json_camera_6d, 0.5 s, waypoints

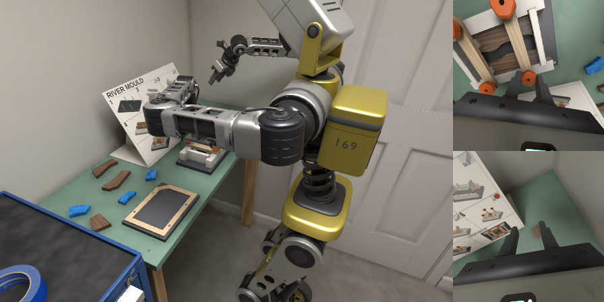R -51 -314 1210, -48 46 75, 63 -42 66, 42. L -142 -49 1032, -2 83 55, -81 31 -50, 29. Base. Camera 614, 2 -83 -55
{"right": {"position": [-0.051, -0.314, 1.210], "rotation": [-0.617, -0.781, 0.089, 0.625, -0.419, 0.659], "gripper": 0.042}, "left": {"position": [-0.142, -0.049, 1.032], "rotation": [0.591, 0.455, -0.667, -0.807, 0.312, -0.502], "gripper": 0.029}, "base": [0.000, 0.000, 0.000]}

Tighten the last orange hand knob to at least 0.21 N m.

{"right": {"position": [-0.051, -0.314, 1.210], "rotation": [-0.618, -0.781, 0.090, 0.625, -0.419, 0.659], "gripper": 0.042}, "left": {"position": [-0.142, -0.048, 1.033], "rotation": [0.578, 0.459, -0.674, -0.816, 0.304, -0.492], "gripper": 0.042}, "base": [0.000, 0.000, 0.000]}
